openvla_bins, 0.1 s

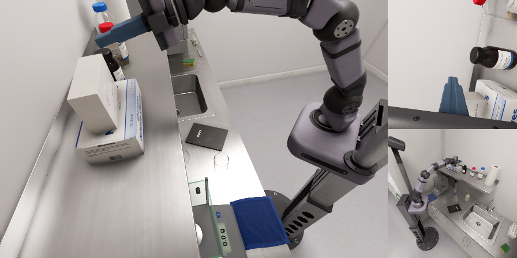R -212 -206 442, -94 33 10, 29 59 75, 0. Camera 1763, -7 -65 -76

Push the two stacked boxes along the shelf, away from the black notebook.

131 135 142 130 131 127 1
